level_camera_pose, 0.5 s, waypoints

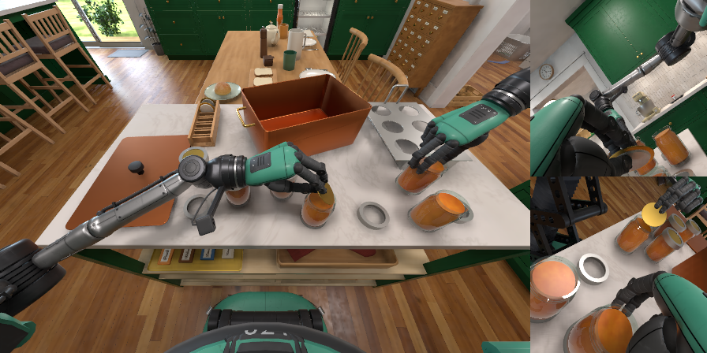R 388 309 277, 0 100 -1, -96 0 -27, 54, tips 15 12 125, 24 81 125, 6 82 125, -10 42 56, -22 41 51. L 98 278 191, 83 56 0, -56 83 0, 0, tips 15 -40 124, 25 -53 126, 8 -54 125, -10 -43 56, -22 -42 51. Base. Head 0 43. Camera 416, 0 79 61, 100 0 0
R597577319500600499404500473054t500500500i500500500m500500500r500500500l500500500 L525569298583556500444583500000t500500500i500500500m500500500r500500500l500500500 B500500500 E500500

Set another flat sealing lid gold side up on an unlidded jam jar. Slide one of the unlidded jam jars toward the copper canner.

R597577319500600499404500473040t502533493i499484498m500484497r500499500 L527572298584555500445584500000t500501500i500499500m500499500l501500500
